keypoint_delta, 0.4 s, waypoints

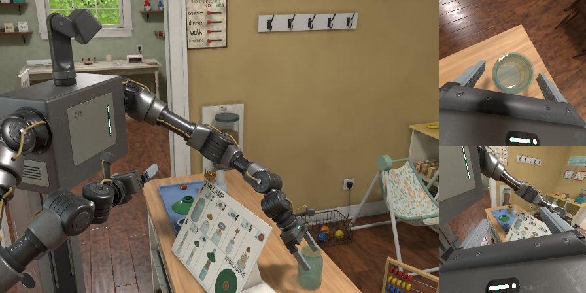R -233 471 1092, 24 7 97, 93 -31 -20, 110. L 292 830 1228, 55 80 -25, -40 -1 -92, 110. Camera 1712, 0 34 94, 100 1 0

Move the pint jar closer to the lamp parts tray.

R500500500 L506521498501500499501500499
